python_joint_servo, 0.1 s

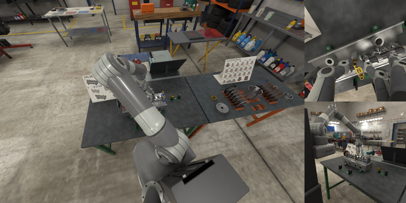R joints -28 50 -47 104 34 56 73, 601 -71 199, 1 -1 -100, -66 -75 0, 7, tips 0 -17 176, 30 98 175, 0 14 178, -30 95 176. Torso joints 901. Base. Head -26 55. Camera 6 125 960, 52 -25 -82, -44 -90 0
arm.servo_j([-0.496, 0.874, -0.828, 1.812, 0.586, 0.985, 1.270])
arm.gripper.move(0.007)
arm.move_thumb(0.000, -0.017, 0.176)
arm.move_index(0.030, 0.098, 0.175)
arm.move_middle(0.000, 0.014, 0.178)
arm.move_ring(-0.030, 0.095, 0.176)
torso.move(0.901)
base.move(0.000, 0.000, 0.000)
head.move(-0.459, 0.957)

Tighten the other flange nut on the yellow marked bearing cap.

arm.servo_j([-0.494, 0.872, -0.827, 1.816, 0.586, 0.986, 1.267])
arm.gripper.move(0.000)
arm.move_thumb(0.000, -0.018, 0.176)
arm.move_index(0.030, 0.099, 0.175)
arm.move_middle(0.000, 0.015, 0.178)
arm.move_ring(-0.030, 0.097, 0.175)
head.move(-0.457, 0.958)
